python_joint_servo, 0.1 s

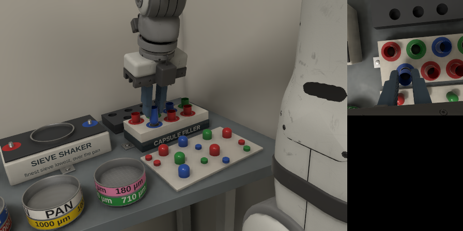R joints 7 -4 128 4 41 -11, 451 -39 80, 25 1 -97, 3 -100 0, 18. Torso joints 323. Camera -38 210 305, 78 -47 -41, -54 -84 -5
arm.servo_j([0.123, -0.068, 2.242, 0.063, 0.715, -0.193])
arm.gripper.move(0.018)
torso.move(0.323)

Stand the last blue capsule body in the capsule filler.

arm.servo_j([0.123, -0.052, 2.259, 0.065, 0.682, -0.196])
arm.gripper.move(0.015)
